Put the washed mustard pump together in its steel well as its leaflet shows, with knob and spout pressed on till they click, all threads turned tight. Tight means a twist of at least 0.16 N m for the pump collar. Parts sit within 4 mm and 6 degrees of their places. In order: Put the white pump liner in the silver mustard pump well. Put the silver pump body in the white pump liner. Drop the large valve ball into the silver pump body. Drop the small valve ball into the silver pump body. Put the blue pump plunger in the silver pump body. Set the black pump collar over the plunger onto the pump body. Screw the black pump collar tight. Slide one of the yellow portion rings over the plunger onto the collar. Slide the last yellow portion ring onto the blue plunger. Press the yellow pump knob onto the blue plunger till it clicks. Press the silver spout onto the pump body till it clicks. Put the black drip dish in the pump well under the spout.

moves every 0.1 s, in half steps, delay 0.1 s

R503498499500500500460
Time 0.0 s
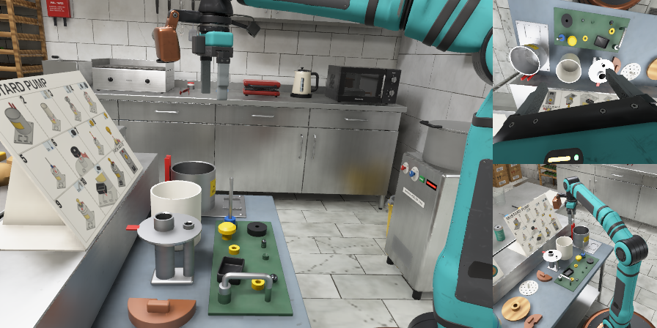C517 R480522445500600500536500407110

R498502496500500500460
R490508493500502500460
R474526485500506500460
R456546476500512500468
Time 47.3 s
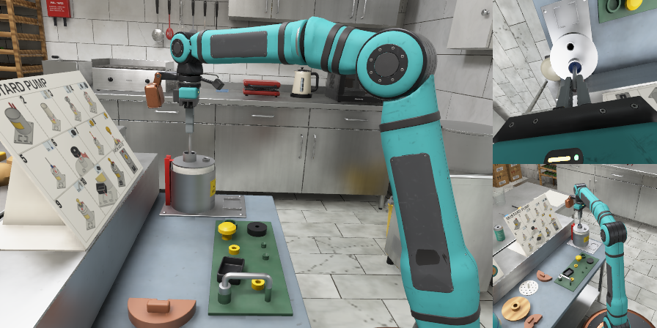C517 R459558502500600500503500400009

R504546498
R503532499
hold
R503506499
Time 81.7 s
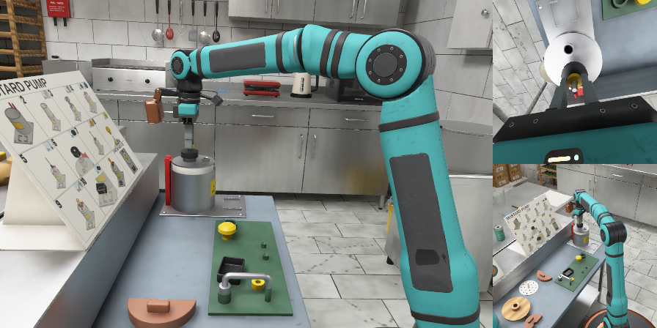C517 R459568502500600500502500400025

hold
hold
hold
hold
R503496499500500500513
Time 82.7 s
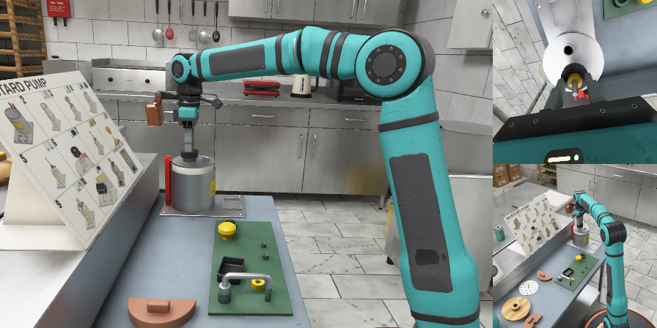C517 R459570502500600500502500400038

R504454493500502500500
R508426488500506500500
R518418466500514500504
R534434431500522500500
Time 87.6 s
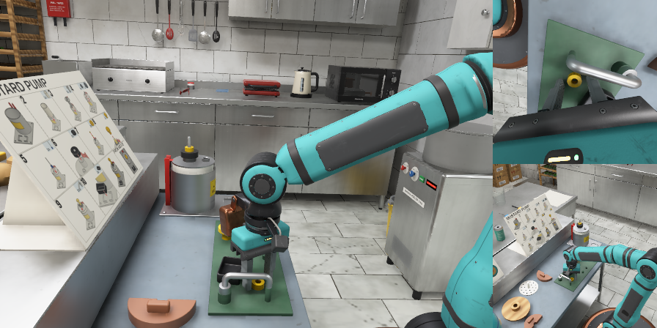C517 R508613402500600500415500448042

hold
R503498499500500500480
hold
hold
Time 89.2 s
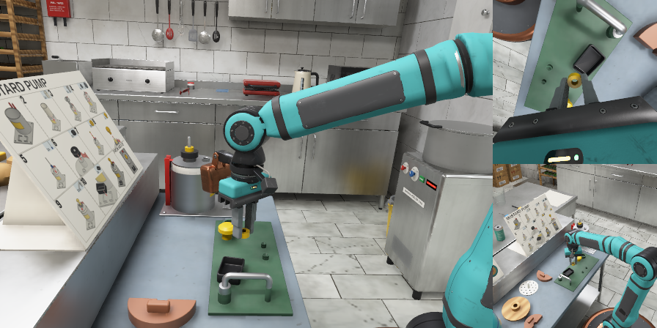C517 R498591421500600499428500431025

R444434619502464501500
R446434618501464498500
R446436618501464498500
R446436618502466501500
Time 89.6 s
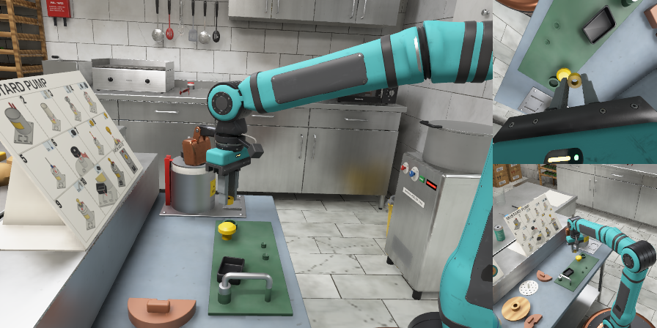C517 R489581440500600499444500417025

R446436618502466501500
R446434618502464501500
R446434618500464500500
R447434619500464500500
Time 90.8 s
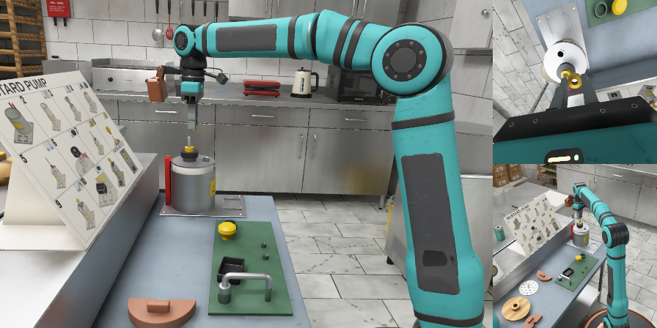C517 R462551497500600499499499400025

R487480530503494499500
hold
hold
hold
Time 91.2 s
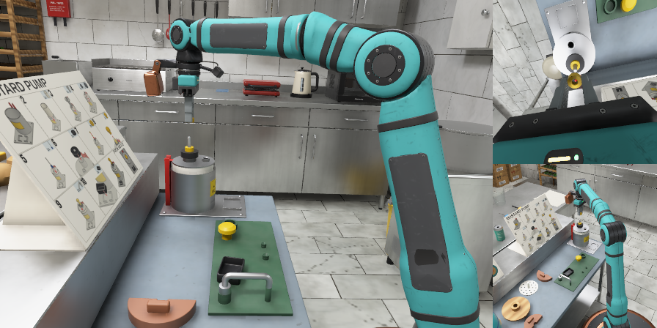C517 R459548502500600500503500400025

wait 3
R504496498
hold
hold
R502506497
R501518498
R501536498
R501550498
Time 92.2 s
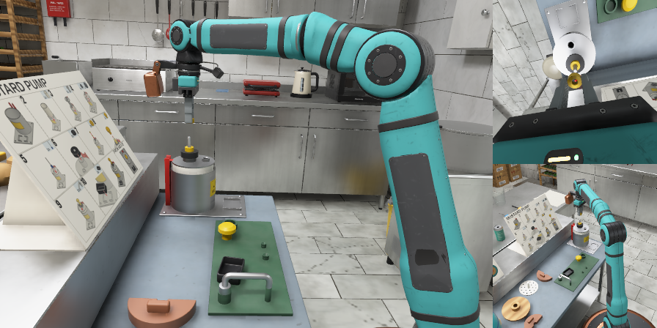C517 R459549502500600500503500400025

R501552498
R502544497
R502534497
R504530498
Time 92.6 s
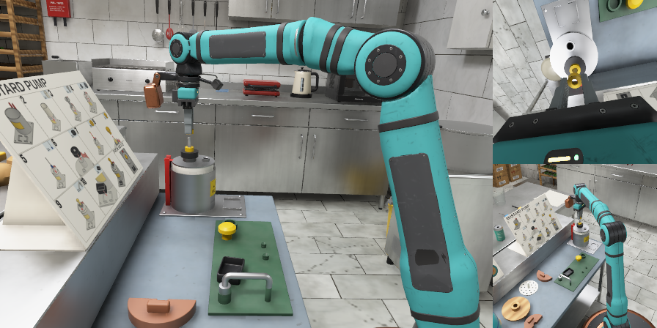C517 R459557502500600500503500400025

R504532498
R504534498
R504532498
R503524499
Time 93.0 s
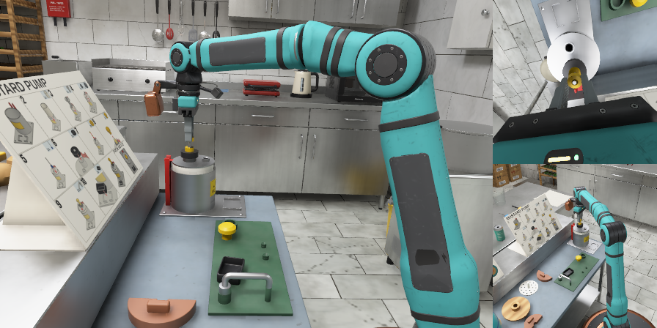C517 R459563502500600500503500400025

hold
hold
R503500499
hold
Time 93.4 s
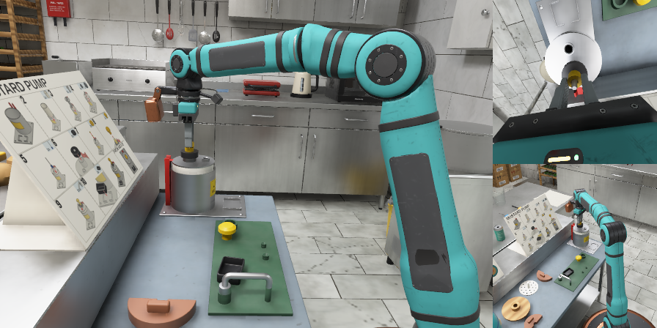C517 R459566502500600500503500400025

hold
hold
R504496498499500502513
hold
hold
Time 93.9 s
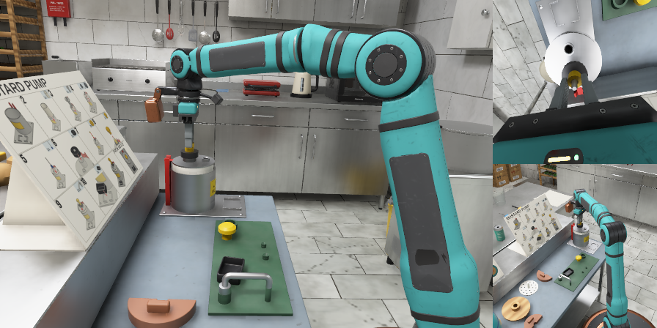C517 R459567502500600500503500400035

hold
R501490498
R501478498
R503454495500498500500
R509424489500492500500
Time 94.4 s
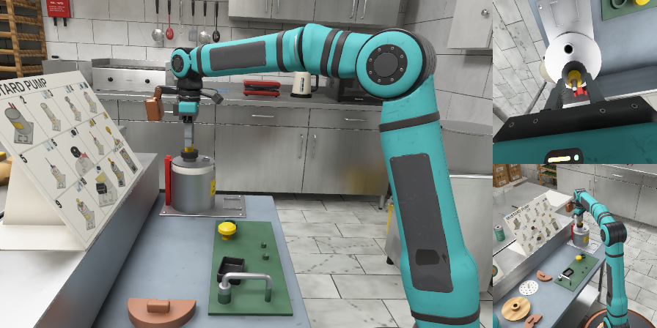C517 R459565502500600500503500400038

R523420465500480500524
R543440432500468500500
R559478405500460500500
R567510389500456500500
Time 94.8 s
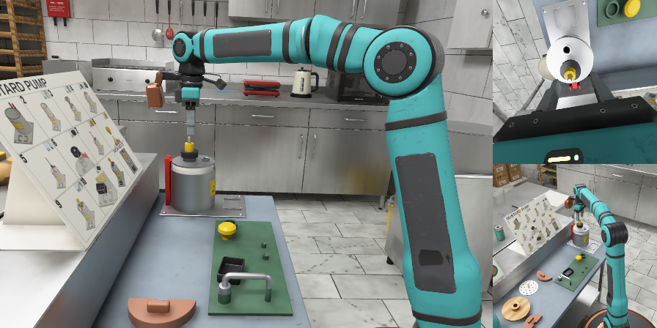C517 R462555497500600500511500401062

R572532385500454500500
R573542383500454500500
R573546383500454500500
R572550382500454500500
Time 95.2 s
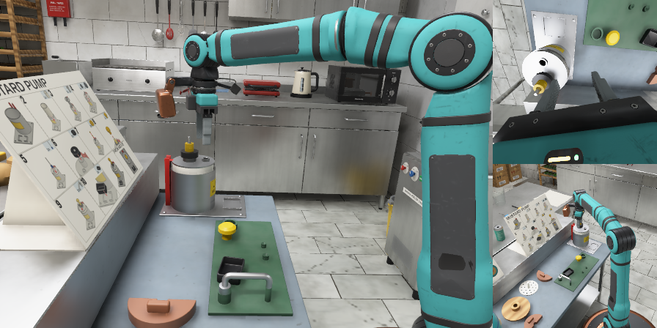C517 R473558479500600500536500407062

R568560387500454500500
R566572395498454499500
R558588409498454499500
R547604426498454499500
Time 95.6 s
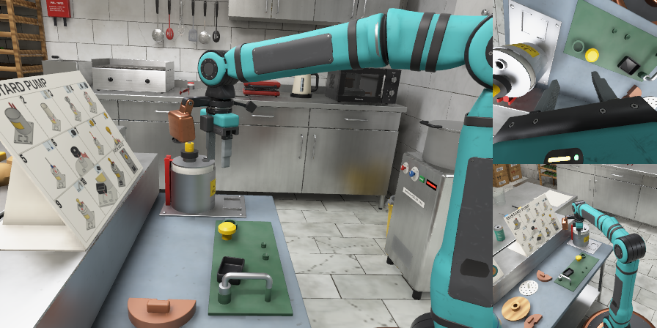C517 R484568461500600501559500419062

R534616446499460502500
R521620468499472502500
R512606486
R506580494500494500500
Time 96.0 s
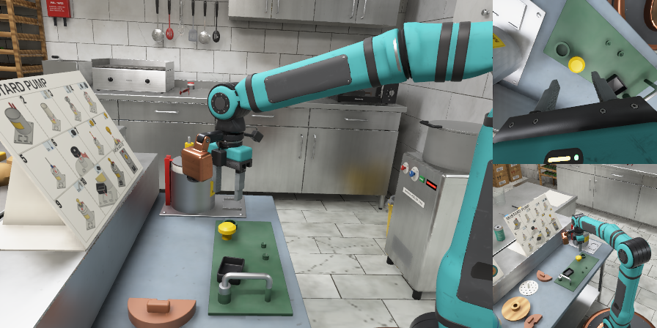C517 R490586451500600500576500435062

R502550497
hold
hold
hold
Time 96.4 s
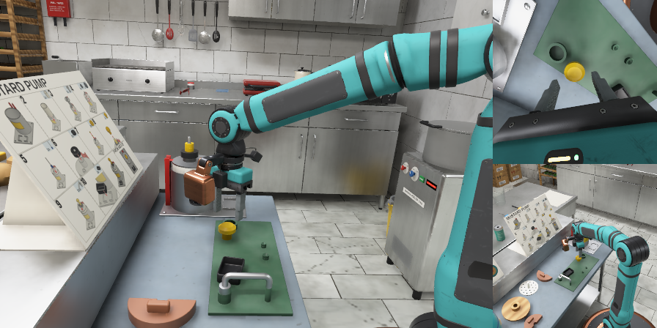C517 R490597450500600500578500437062

hold
R503506499
R502516501
R502532501
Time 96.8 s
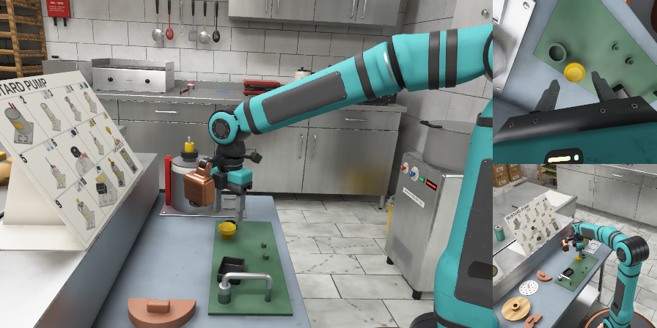C517 R490598450500600500578500437062

R503544499
R503548499
R501546498
R501536498
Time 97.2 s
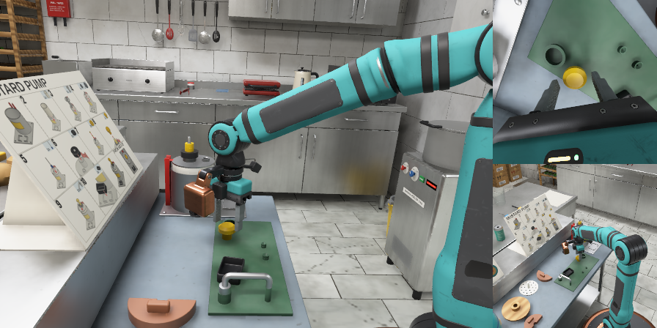C517 R490605450500600500578500437062

R501528498
hold
hold
R503500499
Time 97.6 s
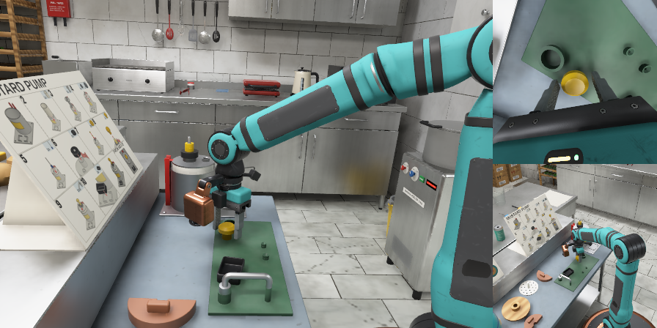C517 R490610450500600500578500437062

hold
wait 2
R503496499500500500471
hold
hold
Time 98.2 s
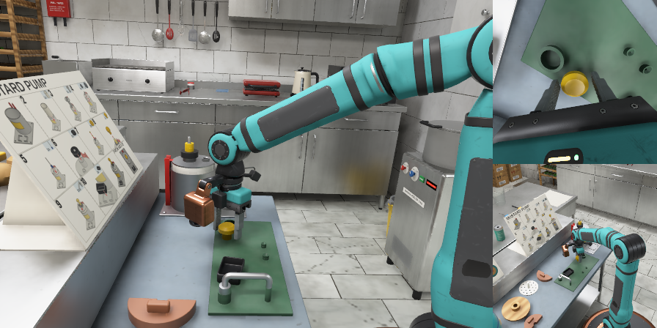C517 R490610450500600500578500437049

R501498498
R501492498
R501480498
R502454501500502500500
R499424504500508500500
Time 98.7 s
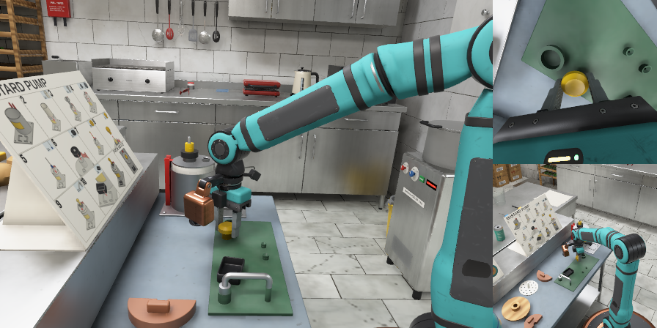C517 R490609450500600500578500437045

R494396513500516500500
R485380526500526500500
R476376544500536500500
R466382562500540500500
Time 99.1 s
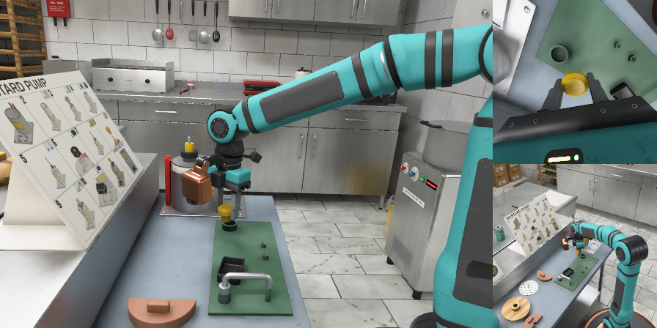C517 R489595452500600500573500432045

R457392575500542500500
R449402587500542500500
R447408594500542500500
R446410596502542501500
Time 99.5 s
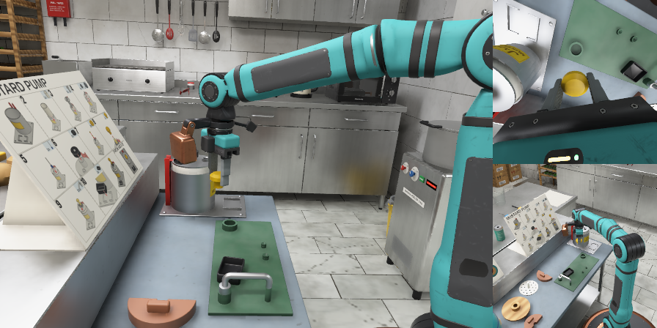C517 R482577463500600500555500417045

R446412596502542501500
R446412596502544501500
R446412596500544500500
R444412598500544500500
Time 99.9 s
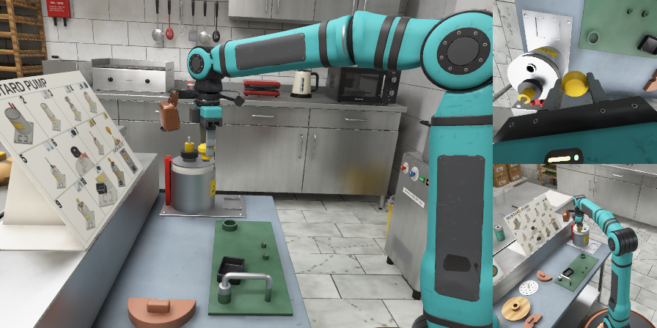C517 R473563479500600500534500406045

R447414594500540500500
R450418589503536499500
R460430574503530499500
R471448555
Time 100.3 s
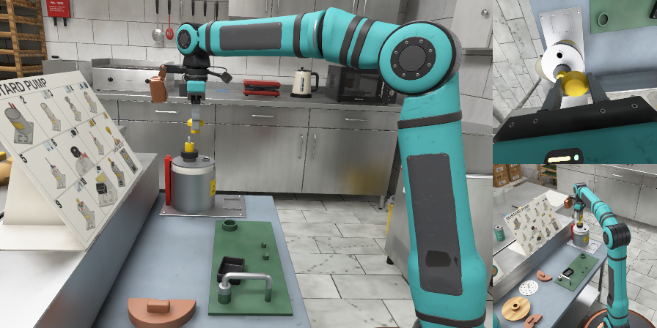C517 R464549494500600499511500401045

R482466534500510500500
R492482516
hold
hold
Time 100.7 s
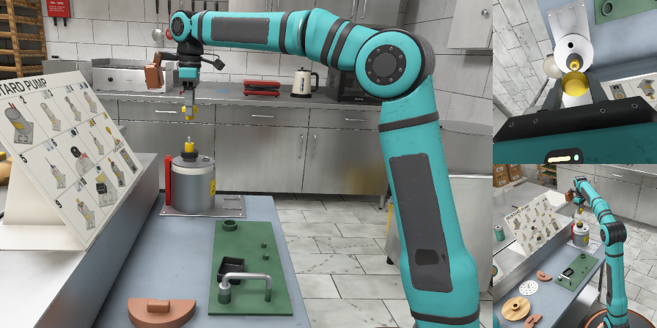C517 R460543502500600500502500400045

hold
hold
R503508499
R501520498
R501540498
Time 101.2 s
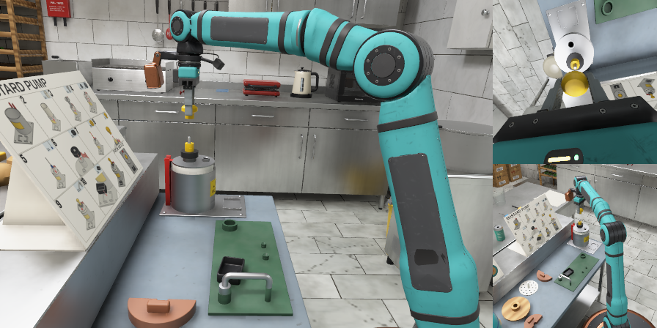C517 R459543502500600500502500400045

R501556498
R501562498
R501556498
R501542498
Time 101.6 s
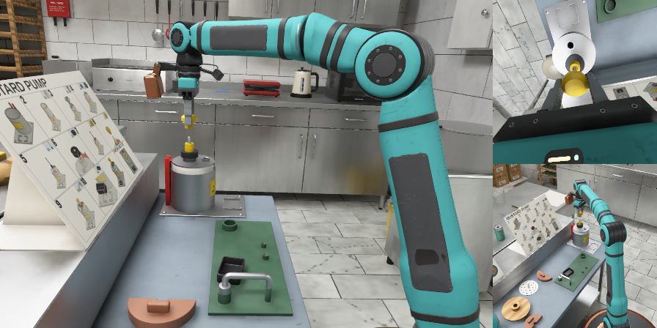C517 R459551502500600500502500400045

R504528498
R503514499
hold
hold
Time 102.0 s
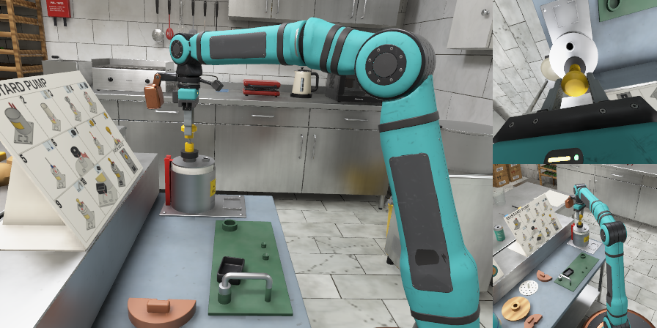C517 R459557502500600500502500400045

hold
hold
R504504498
R504512498
R504516498
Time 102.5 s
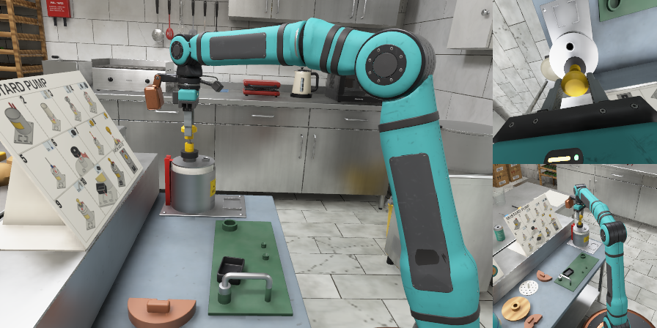C517 R459558502500600500502500400045

R504518498
R504516498
R504518498
R503524499
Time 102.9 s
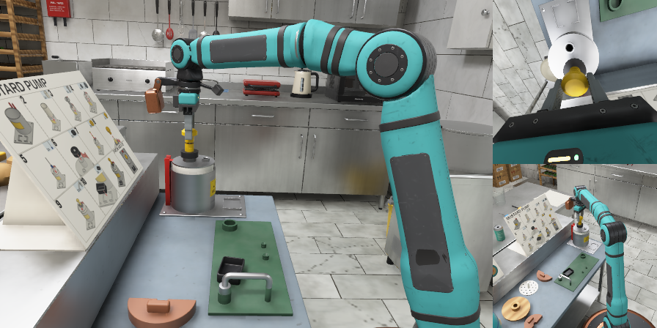C517 R459560502500600500502500400045

R502528501
R500528500
hold
hold
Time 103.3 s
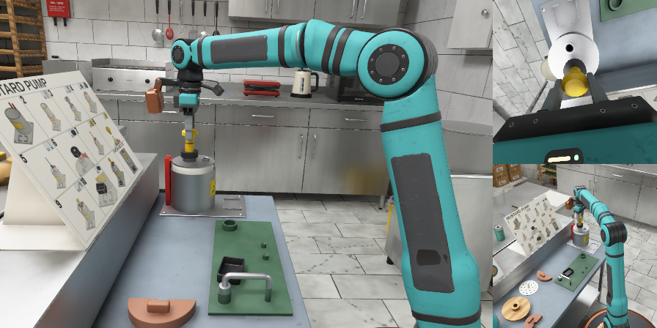C517 R459560502500600500502500400045

R503528499
R503528499
hold
R503524499
R503516499
R503508499
R503500499
R504498498
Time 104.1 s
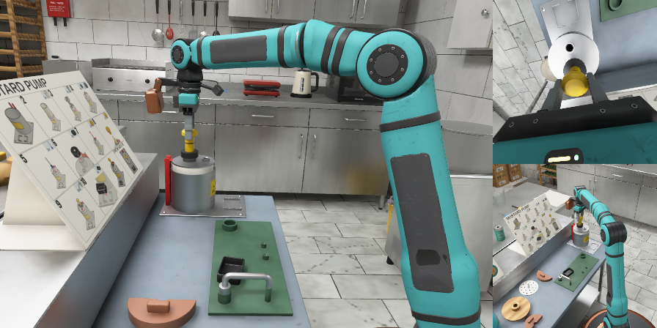C517 R459560502500600500502500400045

R504496498
R504496498500500500514
hold
hold
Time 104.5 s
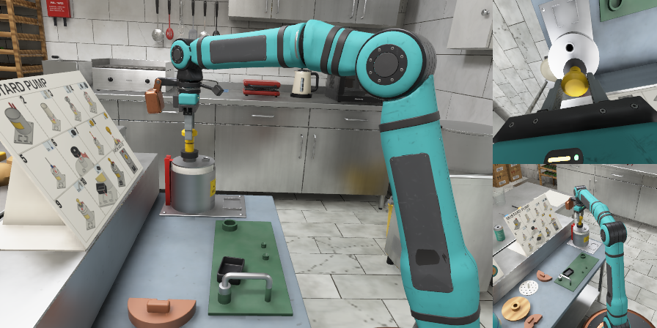C517 R459560502500600500502500400051

hold
R503490499
R503478499
R503456495
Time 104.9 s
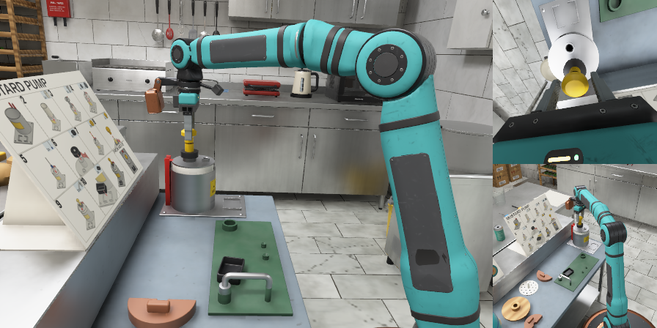C517 R459560502500600500502500400059

R505428489501500503500
R511422466501500503474
R521438432501500506500
R531472400500500507500
